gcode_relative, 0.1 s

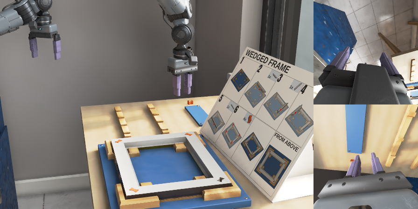R 454 -591 852, 0 1 -100, -77 64 0, 33. L 463 -28 940, 0 0 -100, 0 -100 0, 94. Base. Camera -916 -1002 1317, 88 33 -34, 34 -94 -1

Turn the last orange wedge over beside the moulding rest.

T1 G91 G1 X18.9 Y-2.6 Z-4.2 A0.2 B0.0 C-1.3 S32.5
